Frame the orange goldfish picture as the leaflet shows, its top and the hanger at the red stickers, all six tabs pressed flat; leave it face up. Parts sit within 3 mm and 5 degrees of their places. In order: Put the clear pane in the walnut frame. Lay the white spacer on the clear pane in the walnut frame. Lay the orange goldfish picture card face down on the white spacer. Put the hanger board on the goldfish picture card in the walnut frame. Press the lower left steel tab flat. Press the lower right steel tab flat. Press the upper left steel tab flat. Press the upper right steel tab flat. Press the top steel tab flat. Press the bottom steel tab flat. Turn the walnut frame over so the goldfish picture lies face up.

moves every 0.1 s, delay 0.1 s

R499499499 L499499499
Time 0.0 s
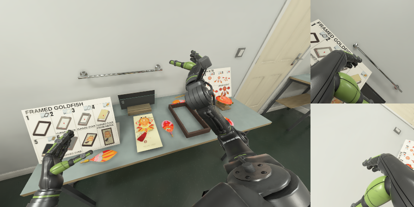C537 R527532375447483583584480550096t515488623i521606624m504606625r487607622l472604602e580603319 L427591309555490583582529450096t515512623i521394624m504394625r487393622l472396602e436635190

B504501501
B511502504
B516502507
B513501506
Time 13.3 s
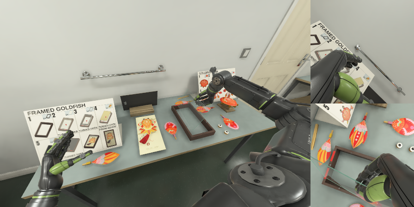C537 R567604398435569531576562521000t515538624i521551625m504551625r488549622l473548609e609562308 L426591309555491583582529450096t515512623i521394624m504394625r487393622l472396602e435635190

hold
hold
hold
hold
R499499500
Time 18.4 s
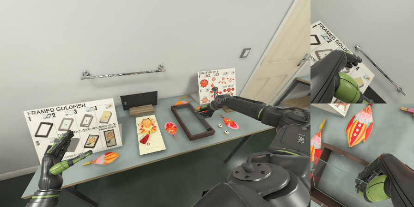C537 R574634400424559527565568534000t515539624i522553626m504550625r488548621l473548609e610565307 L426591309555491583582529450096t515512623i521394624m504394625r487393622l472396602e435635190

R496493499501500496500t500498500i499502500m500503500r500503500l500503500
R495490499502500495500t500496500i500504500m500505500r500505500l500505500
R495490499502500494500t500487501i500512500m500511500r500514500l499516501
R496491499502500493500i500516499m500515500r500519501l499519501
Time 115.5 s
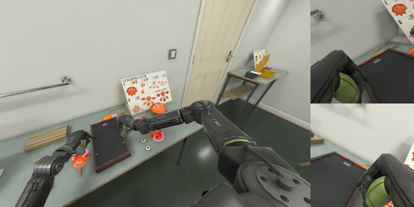C537 R439635366447584514442452566000t521544580i518546624m506543575r490540566l478539559e550579339 L402635346514584552530547417000t521455580i517452625m506457574r490460566l478462560e404624226

R487502530i500502501 L480502526
R494505515 L490504513
R499505504 L498505503
hold
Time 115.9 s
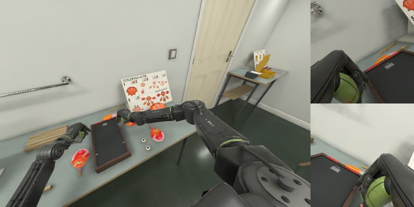C537 R433636379447584514442453567000t521544580i518547624m506543575r490540566l478539559e542579339 L393636357514584553530547417000t521455580i517452625m506457574r490460566l478462560e401618237

hold
hold
L500499500
hold
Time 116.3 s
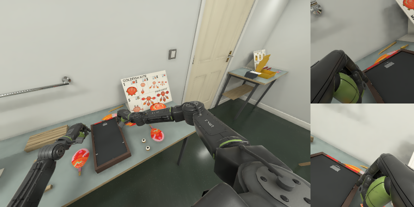C537 R433637380447584514443452567000t521544580i518547624m506543575r490540566l478539559e541580339 L393637357514584553530547417000t521455580i517452625m506457574r490460566l478462560e401618237

R501499499 L501499499
R501501499 L501502499
R502504500 L501505499500499500500
R502506500 L501508499
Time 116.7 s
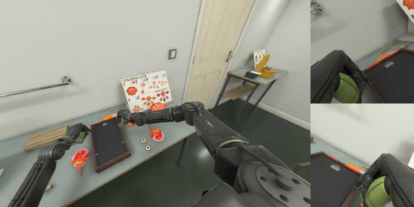C537 R433638380447584514443452567000t521544580i518547624m506543575r490540566l478539559e541581339 L393638358514584553530547417000t521455580i517452625m506457574r490460566l478462560e401618237

R501505500 L501510499
R500504500 L501508499500500501500
R500502499 L501506499
R499500498
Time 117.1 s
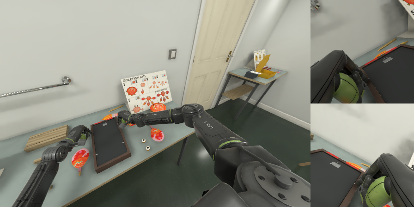C537 R433640380447584514443453567000t521544580i518547624m506543575r490540566l478539559e541583338 L393642357513584553530547417000t521455580i517452625m506457574r490460566l478462560e403619237

R497499497 L501503499
R496499497500500499500
R496499497
R495500496
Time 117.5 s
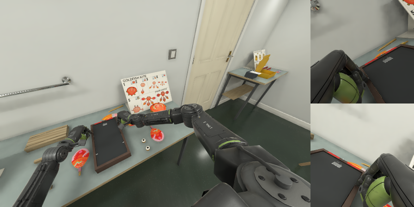C537 R432640380448584514442453567000t521544580i518547624m506543575r490540566l478539559e540583338 L393642358513584553530548418000t521455580i517452625m506457574r490460566l478462560e403619237

R495501496i499501500
R495502496
R496502496i499502501
R496503496
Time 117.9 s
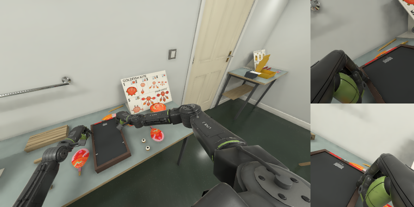C537 R430641379448584514442453567000t521544580i517546624m506543575r490540566l478539559e538583338 L393642358513584553530548418000t521455580i517452625m506457574r490460566l478462560e403619237

R496504496i499503501
R497506497
R498506497
R499505498
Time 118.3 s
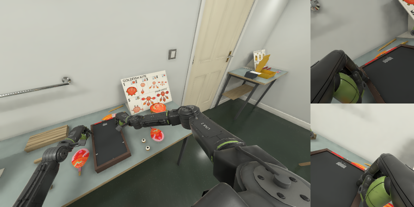C537 R429642378448584514442453567000t521544580i517548625m506543575r490540566l478539559e537585338 L393642358513584553530548418000t521455580i517452625m506457574r490460566l478462560e403619237

hold
hold
L500501500
Ri500499500 L500499499
L500497499
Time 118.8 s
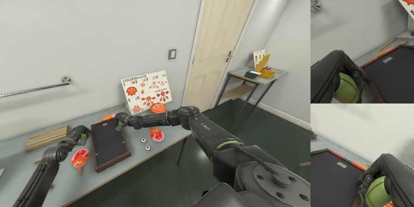C537 R429642378447584514442453567000t521544580i517549625m506543575r490540566l478539559e537585338 L393642358513584553530548417000t521455580i517452625m506457574r490460566l478462560e403619237

L500495500
R500504498 L501495501
L503497501
L504499501
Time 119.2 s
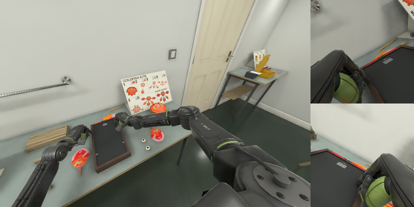C537 R429642378447584514443453567000t521544580i517548625m506543575r490540566l478539559e537585337 L393641358513584553530547417000t521455580i517452625m506457574r490460566l478462560e403619237

Ri500499500 L504499502
L505499502
L506500502
L506501502
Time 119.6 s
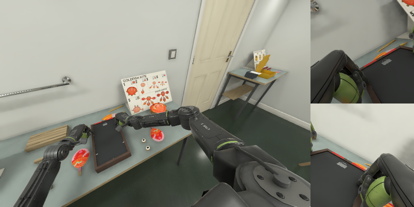C537 R429642378447584514442453567000t521544580i517548624m506543575r490540566l478539559e537585337 L395641359513584553530547417000t521455580i517452624m506457574r490460566l478462560e404619238

L506502502
L505503502
L505504502
L505505502
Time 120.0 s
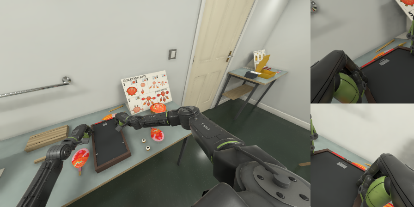C537 R429642378447584514442453567000t521544580i517548624m506543575r490540566l478539559e537585337 L396642360513584553530548417000t521455580i517452625m506457574r490460566l478462560e405620239

R501503498 L504505501
R501499498 L503500500
R500494498 L502494499
R500486498e501486504 L501486500
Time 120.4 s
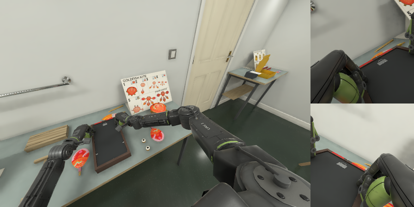C537 R429642378448584514442453567000t521544580i517548624m506543575r490540566l478539559e537585338 L397642360513584553530548417000t521455580i517452625m506457574r490460566l478462560e406620239

R502479496i500501500e503481506 L501479501
R505481483502500499500e508484505 L502481505500499502500
R508488469503501498500e512491503 L504487511500499504500
R511493457505502498500e512497501 L505493517500499506500
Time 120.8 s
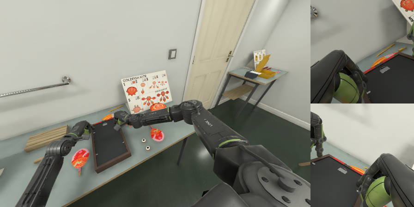C537 R430635373449584516442452566000t521544580i518546624m506543575r490540566l478539559e539579339 L398636362511584553530548417000t521455580i517452625m506457574r490460566l478462560e406619241

R513498450505502497500i500502501e510501500 L506497520500498507500
R513499447506501496500e506505499 L506498521500498507500
R513500447506502496500e500508498 L505499521500498507500
R513499446506502497500e496510497 L505498521500498507500
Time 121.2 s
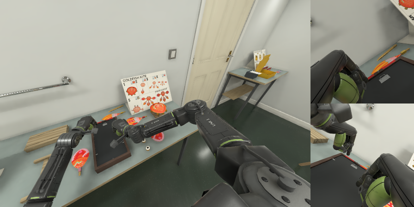C537 R436634352453585524441450564000t521544580i518547624m506543575r490540566l478539559e544579339 L399635371502585553527550418000t521455580i517452625m506457574r490460566l478462560e410617249

R513499445506502497500e492511497 L505498521501497507500
R513500446506502496500e487513496 L505498521501497507500
R512500447506501496500e482515494 L506499521500498507500
R511502451505501496500e480517492 L505500519500498506500
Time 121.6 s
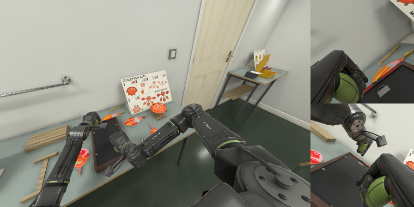C537 R442634330458585533441447561000t521544580i518548625m506543575r490540566l478539559e541583338 L401635380492585553525553419000t521455580i517452625m506457574r490460566l478462560e416614258

R509504459504502497500e480518491 L504502515500498505500
R505505473503501498500 L503504509500499504500
R502506487 L501505503
L501503500
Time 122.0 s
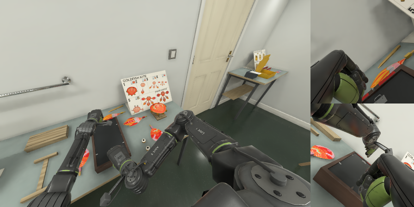C537 R445636316461584538440446559000t521544580i518548625m506543575r490540566l478539559e534590335 L402636386486584552522554419000t521455580i517452625m506457574r490460566l478462560e422610265

hold
hold
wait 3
R500500499 L499499499
hold
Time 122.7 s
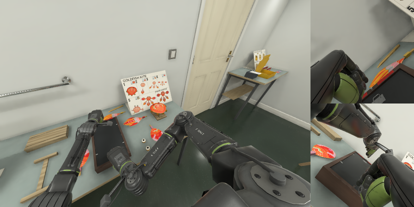C537 R445637316461584538440446559000t521544580i518548625m506543575r490540566l478539559e533591334 L402637386485584552522554419000t521455580i517452625m506457574r490460566l478462560e422610266

L500498499
hold
hold
R499501499 L501502497
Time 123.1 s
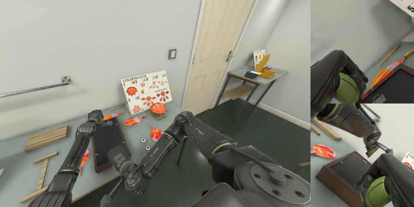C537 R445637315461584538440446559000t521544580i518548625m506543575r490540566l478539559e533591334 L402637386485584552522554419000t521455580i517452625m506457574r490460566l478462560e422610266

R498504499 L501505497501500500500
R498505499 L501508497
R499505500501501501500 L502509498
R500504500 L501509498
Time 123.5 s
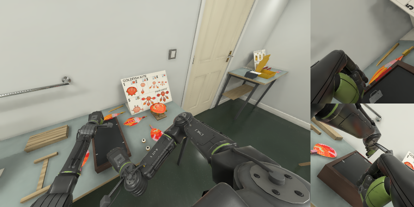C537 R445639315461584538440446559000t521544580i518548625m506543575r490540566l478539559e533592334 L402639386485584553522555419000t521455580i517452625m506457574r490460566l478462560e423611265

R500503500500500500500 L501506498
R499501501 L501503499
R498500503 L501502499
R497499504i499501500
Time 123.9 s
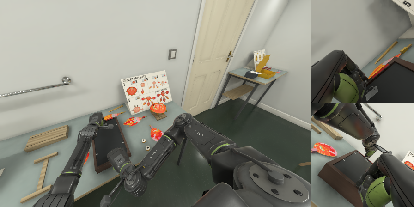C537 R444640316461584538440445559000t521544580i518547624m506543575r490540566l478539559e533594333 L403642386485583553522555420000t521455580i517451625m506457574r490460566l478462560e424612265

R497499505
R497499505
R498500505i499505502e498495502 L500501499
R498501504i499507502e498497501 Li501503499
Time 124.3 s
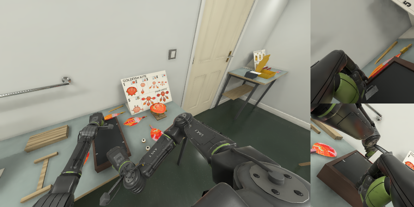C537 R443640318461584538440446559000t521544580i518543623m506543575r490540566l478539559e533593334 L403642386485583553522555420000t521455580i517450625m506457574r490460566l478462560e424612265

R498502504 Li501504499
R499503503i499505502 Li501505498
R499504503i498508502
R499505502i499505502 Li501506498
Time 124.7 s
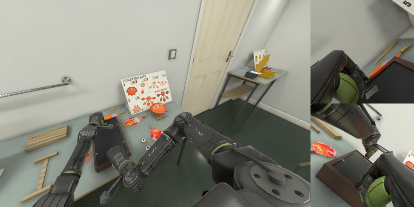C537 R442641319461584538440445559000t521544580i518545624m506543575r490540566l478539559e532592334 L402642386485583553522555420000t521455580i517450625m506457574r490460566l478462560e424612265

R500506501i499506502
Ri498507502
R501503499i499504501 Li500503499
Ri500501500
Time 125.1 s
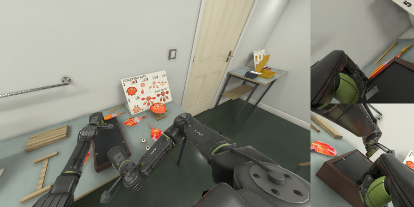C537 R442643319461584538441445559000t521544580i516553626m506543575r490540566l478539559e533593334 L402642386485583553522555420000t521456580i518452625m506457574r490460566l478462560e424612265

Ri500499500
Ri500499500
Ri500498499
hold
Ri500496499 L500500498i500504498
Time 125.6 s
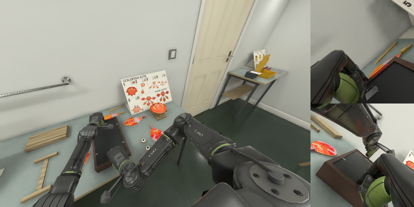C537 R442643320461584538441445559000t521544580i516552626m506543575r490540566l478539559e533593333 L403642386485583553522555420000t521456580i517452625m506457574r490460566l478462560e424612265

L500498499
L500497499
Ri500496499 L501495500i500502499
Ri501495498 L501495499i500501500
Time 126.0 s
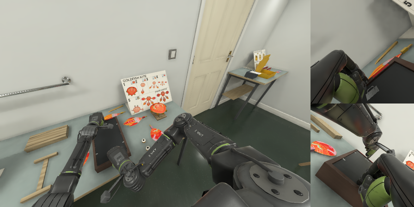C537 R442642320461583539441445559000t521544580i517551625m506543575r490540566l478539559e533593333 L402642386485584553522555419000t521455580i517453624m506457574r490460566l478462560e423611265

L502496497
L502498495
Ri501494498 L503499494i501505498
L503499494i501506498
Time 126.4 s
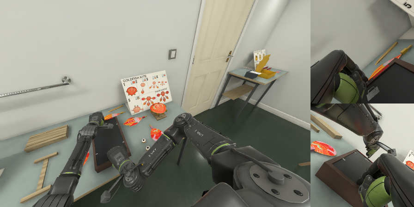C537 R442642320461583539441445559000t521544580i517551625m506543575r490540566l478539559e533593333 L403641385485584553522555419000t521455580i517451625m506457574r490460566l478462560e423612264

Ri501494498 L502500495
Ri500497499 L502501495i501507498
Ri500496499 L503502495i501506498
L503503495
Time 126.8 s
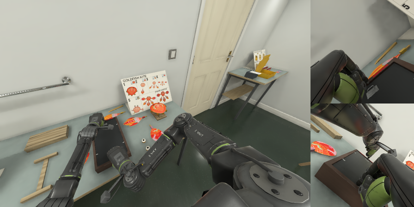C537 R442642320461583539441445559000t521544580i517549625m506543575r490540566l478539559e533593333 L404641383485583553522555420000t521455580i517452625m506457574r490460566l478462560e424614263

Ri501495498 L503503495
Ri501495498 L503505495
L502505496
R501500499 L501501497
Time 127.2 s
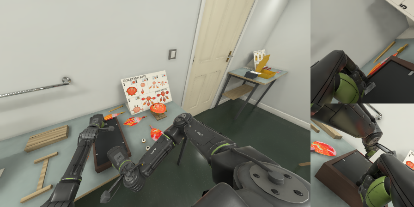C537 R442642320461583539441445559000t521544580i517547624m506543575r490540566l478539559e533593334 L405643382485583553522555420000t521456580i517453624m506457574r490460566l478462560e424616261

R501496499 L500496498
R501488498 L500489499
R501481498i500497499e499489505 L500481500i500501499
R501481499i499500500 L501479499i500499500
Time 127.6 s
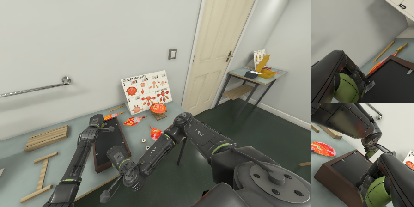C537 R442640319461584538440446559000t521544580i518544623m506543575r490540566l478539559e533592334 L405641381485584553522555419000t521456580i518455623m506457574r490460566l478462560e424616260

R500486499i500501500 L501484499
R500492499i500502501 L501491499i499496502
Ri500502501
L500499499i500498501
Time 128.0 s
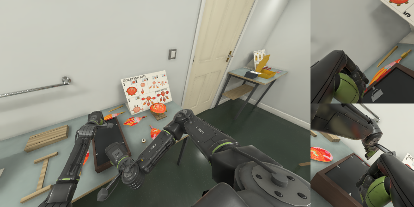C537 R442634319461584538440446559000t521544580i518544623m506543575r490540566l478539559e533589335 L405635381485584553522555419000t521456580i518455624m506457574r490460566l478462560e423616261

Ri499502501 Li500499500
R500497500 L500498498500500499500
R501492503499500501500 L500494495500501498500
R503486507497499501500 L499488490500501497500i500501500
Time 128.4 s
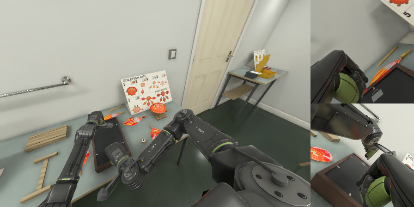C537 R442634319461584538440446559000t521544580i517547624m506543575r490540566l478539559e533589335 L405635381485584553522555419000t521455580i517453624m506457574r490460566l478462560e423616261

R506477514494498502500e522479510 L498479482500501495500i500502500e482502487
R508469522491497504500e532470512 L499472474499502492500i500501500e469498481
R510467529488496505500 L498470466498503490500i500499500e462496476
R511471533486495506500 L498472461498504488500
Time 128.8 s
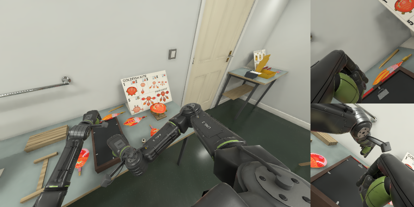C537 R444625325458585530441449562000t521544580i517546624m506543575r490540566l478539559e541581339 L405627374493585553525553419000t521455580i517453624m506457574r490460566l478462560e415616255

R512481536485495507500 L498478457498505486500
R512493537484496507500 L497484454498505485500
R512507537484495506500 L497494453497504485500i500498501
R512518536485495506500 L497504453497504485500
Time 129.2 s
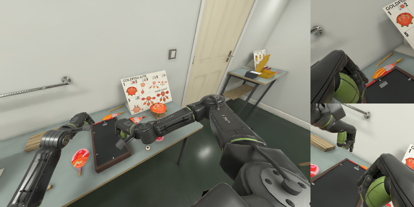C537 R448618340449585508441458569000t521544580i517546624m506543575r490540566l478539559e561572339 L405618357512585551530546416000t521456580i518454624m506457574r490460566l478462560e403617241

R511527532487496506500 L496514454498504485500
R509531526489497505500 L496521457498504486500
R507526518493497504500 L497525462498504488500
R504516510496498502500 L498526469499503490500
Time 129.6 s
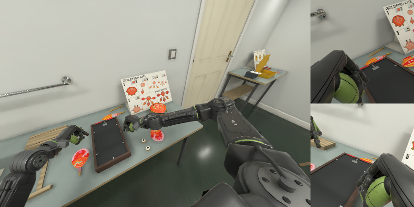C537 R452628353442581488439467572000t521544580i517546624m506543575r490540566l478539559e568575337 L404623338532583547533536413000t521456580i518452625m506457574r490460566l478462560e398620223

R502508504498499501500 L499522478499502492500
L499514486499501495500
L499506493
hold
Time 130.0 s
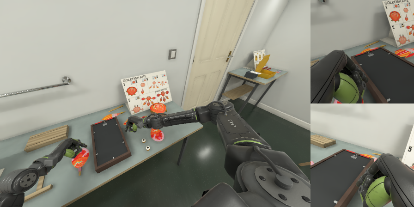C537 R453632356440579483439469572000t521544580i517546624m506543575r490540566l478539559e568577336 L404632328543579544535531411000t521456580i518452625m506457574r490460566l478462560e397620211

hold
L501499500
L501500500
R500504499 L501504500
R500509499 L501509500
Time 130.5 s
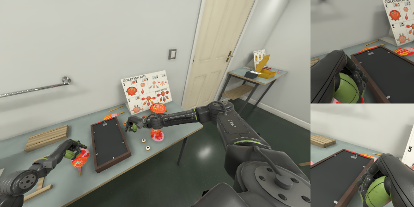C537 R453632356440579484439469572000t521544580i517546624m506543575r490540566l478539559e568578336 L404633327543579544535531411000t521456580i518452625m506457574r490460566l478462560e397620211

R501516499500501500500 L501516500
R501520499 L501521501
R500522498e494515497 L502523501
R499520498500500500500e494514497 L503521501
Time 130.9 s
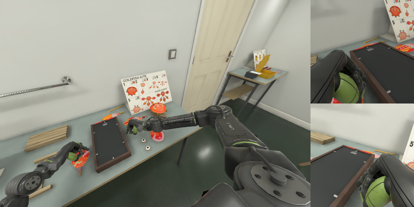C537 R453639356440579484439469573000t521544580i517546624m506543575r490540566l478539559e568583335 L404639328543579544535531411000t521456580i518452625m506457574r490460566l478462560e399622211

R498516497e495514496 L504516501
R497511497e495511497 L504510502
R495505497500500500500e495506499 L505505502
R495502496 L505501502
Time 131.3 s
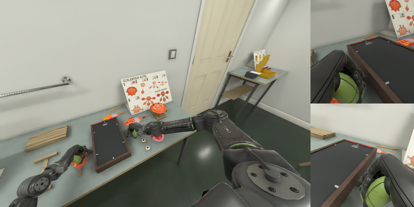C537 R452647355440579484439469573000t521544580i517546624m506543575r490540566l478539559e566589333 L406647329543579544535530411000t521456580i518452625m506457574r490460566l478462560e401623211

R496499497 L505499502
hold
R499499498i500502501 L503499501500501500500i499500500
hold
